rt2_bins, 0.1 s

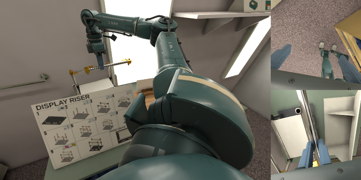R 450 -460 322, -5 6 -100, -82 57 8, 13. L 415 339 300, 0 0 -100, 0 -100 0, 110. Base. Head -64 38. Camera 67 -77 572, 34 -71 -62, -90 -44 0

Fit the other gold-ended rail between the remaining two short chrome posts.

0 127 126 122 136 140 128 255 128 128 128 128 128 128 0 128 128 128 128 128
